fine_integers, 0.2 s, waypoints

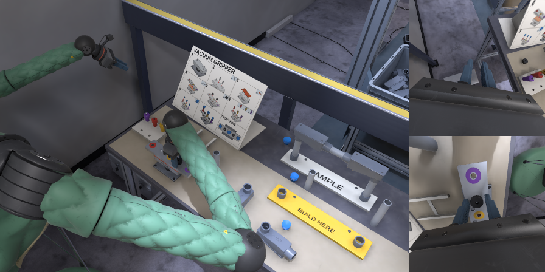R 585 -270 81, 0 0 -100, -100 9 0, 36. L 897 221 158, 55 -45 -70, -62 -78 1, 19. Camera -143 -794 1153, 60 34 -72, 49 -87 0
58532,-27024,8109,21216,-23154,-18,3552,89748,22084,15781,25274,-8831,10585,1946

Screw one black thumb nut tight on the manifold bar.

58514,-27088,8167,25747,-17969,-26,3552,89751,22088,15777,25276,-8835,10581,1946
